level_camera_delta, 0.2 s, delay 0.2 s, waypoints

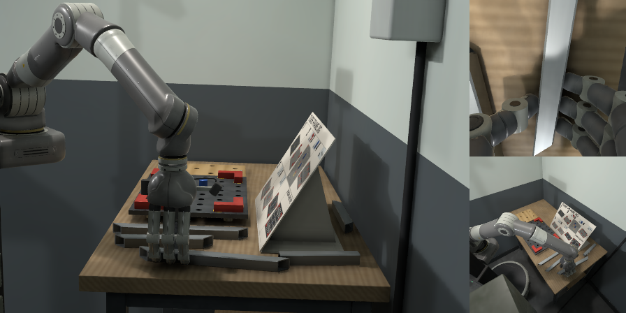R -115 472 1264, 1 100 0, -6 0 -100, 20, tips 0 -22 174, 30 24 178, 0 22 177, -30 20 177. Base. Camera 483, 1 21 98, 100 -4 0

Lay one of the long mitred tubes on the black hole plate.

R465498500500499502486t500504499i500498499m500497499r500498499 B500500500
